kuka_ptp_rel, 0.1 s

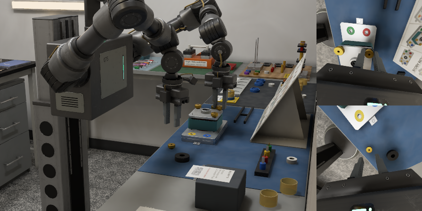R joints 131 17 -121 125 -54 23 -52, 417 -135 98, -1 0 -100, 92 -39 -1, 35. L joints 120 12 -113 97 -70 27 78, 523 102 103, 0 0 -100, 99 -11 0, 24. Torso joints 577. Base. Camera 908 -1486 566, -36 89 -28, 93 37 0

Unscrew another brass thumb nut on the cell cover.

L: PTP_REL {A1 -0.87, A2 0.40, A3 1.45, A4 -0.24, A5 -1.50, A6 -0.57, A7 11.73}
L: GRIP(19.8)
